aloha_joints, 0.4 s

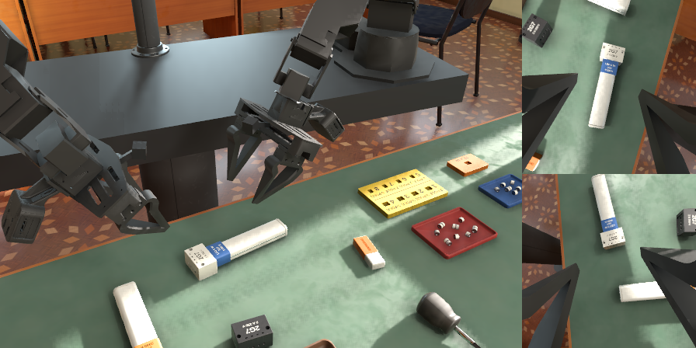R joints 34 31 93 40 50 87, 416 -108 126, -10 52 -85, 98 22 2, 66. L joints 47 32 93 -151 -31 -52, 393 34 119, 13 -50 -86, -98 -22 -1, 66. Camera 921 -140 514, -78 29 -56, 35 94 -1
[0.826, 0.551, 1.625, -2.633, -0.535, -0.911, 1.00, 0.597, 0.546, 1.616, 0.691, 0.871, 1.513, 1.00]

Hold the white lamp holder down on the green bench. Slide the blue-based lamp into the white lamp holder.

done
